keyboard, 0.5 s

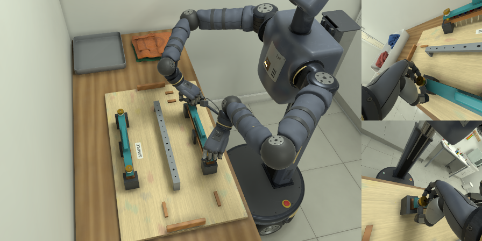R 59 1042 1033, 0 100 -1, 97 -1 -24, 17, tips 17 24 106, 17 70 108, 6 43 74, -10 41 66, -22 39 59. L 127 1040 747, 0 100 0, 51 0 86, 17, tips 17 -24 106, 17 -69 108, 6 -44 74, -10 -40 66, -21 -39 60. Base. Camera 1143, 1 75 67, 100 -1 0

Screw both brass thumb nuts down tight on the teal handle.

R> d2 w1 q54 L> x1
